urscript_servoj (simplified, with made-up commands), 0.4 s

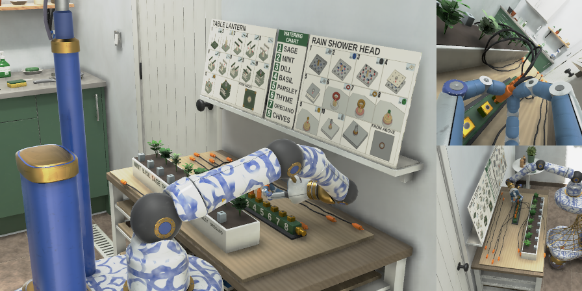R joints 6 70 20 60 54 93 -49, 553 262 964, -43 89 -15, 87 45 18, 8, tips 0 -14 132, 9 8 131, -4 9 130. Torso joints 527. Base. Camera -423 -1028 1623, 50 81 -31, 85 -53 0
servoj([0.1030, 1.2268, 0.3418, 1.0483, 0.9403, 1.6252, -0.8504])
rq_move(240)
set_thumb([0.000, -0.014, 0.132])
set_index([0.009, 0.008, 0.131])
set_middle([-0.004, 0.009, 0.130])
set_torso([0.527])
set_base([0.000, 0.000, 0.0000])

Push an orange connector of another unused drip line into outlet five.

servoj([0.0800, 1.3362, 0.3499, 0.8931, 0.9119, 1.7296, -0.8310])
rq_move(255)
set_thumb([0.000, -0.001, 0.123])
set_index([-0.004, -0.003, 0.120])
set_middle([0.005, -0.003, 0.120])
